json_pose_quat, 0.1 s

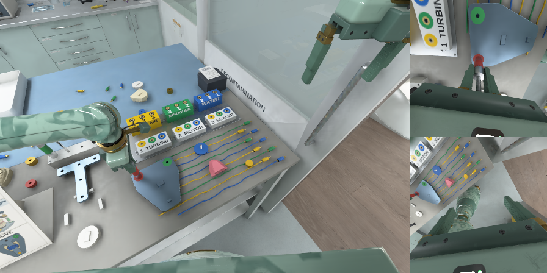R 387 -276 406, 0 0 -100, 0 -100 0, 110. L 397 211 98, 1 -2 -100, -97 -25 0, 21. Base. Head -4 51. Camera 107 -5 592, 62 -4 -78, -6 -100 0
{"right": {"position": [0.387, -0.276, 0.406], "rotation": [0.000, -1.000, 0.000, 0.002], "gripper": 0.110}, "left": {"position": [0.397, 0.211, 0.098], "rotation": [0.006, 0.792, -0.611, 0.010], "gripper": 0.021}, "base": [0.000, 0.000, 0.000], "head": [-0.064, 0.897]}

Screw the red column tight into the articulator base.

{"right": {"position": [0.386, -0.276, 0.407]}, "left": {"position": [0.396, 0.211, 0.098], "rotation": [0.005, 0.620, -0.785, 0.005], "gripper": 0.015}}
